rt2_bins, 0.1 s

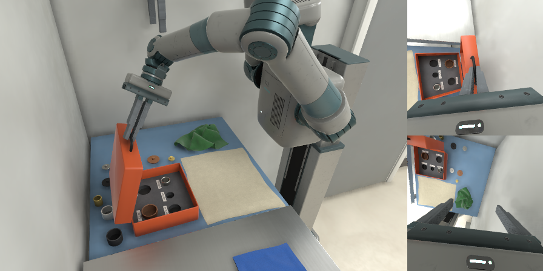R 503 -278 514, 0 0 -100, 9 -100 0, 128. L 671 121 304, 49 35 -80, 85 2 53, 8. Base. Camera 673 789 749, -26 -78 -57, -95 31 2

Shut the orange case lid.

0 128 128 128 128 128 128 0 119 128 125 128 126 128 240 128 128 128
